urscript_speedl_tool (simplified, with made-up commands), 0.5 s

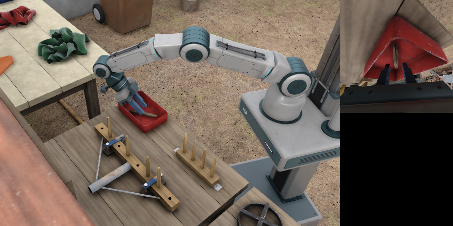R -77 925 982, 61 77 -15, 21 2 98, 30. Camera 963, 3 69 72, 100 -4 0

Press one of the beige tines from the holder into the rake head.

speedl(in_tool([-0.104, -0.033, -0.020, -0.19, 0.37, -0.52]), a=5)
rq_move(185)
